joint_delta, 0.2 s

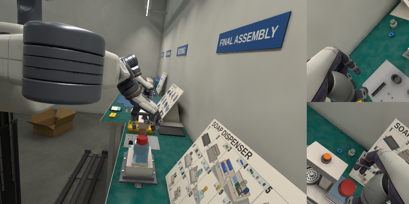R joints 94 40 -97 128 -127 73 -91, 473 -54 207, -2 14 -99, 99 14 0, 54, tips 15 13 124, 24 81 125, 7 81 125, -10 40 66, -21 39 59. L joints 71 72 -66 131 63 -71 46, 473 243 228, 0 0 -100, -97 25 0, 16, tips 15 -25 124, 15 -69 125, 7 -43 75, -10 -40 67, -21 -39 60. Torso joints 689. Base. Camera 441 -680 447, 9 97 -22, 99 -6 12

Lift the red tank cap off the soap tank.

R471498482496458488511501t500500500i500500500m500500500r500500500l500500500 L500500500500500500500501t500501500i499500500m500500500r500500500l500500500 B500500500
